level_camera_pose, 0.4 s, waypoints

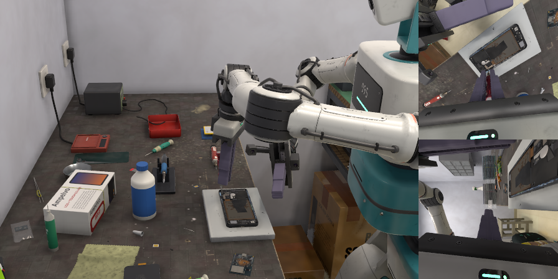R 163 560 969, -19 6 -98, 16 99 3, 0. L 45 574 1062, -8 100 2, -34 -1 -94, 11. Base. Camera 646, 0 41 91, 100 -1 0
R541640492481506402516599503000 L511644515492600502466499406011 B500500500

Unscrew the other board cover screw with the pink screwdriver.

R540640492481506402517599502000 L511645516494600495556500417000
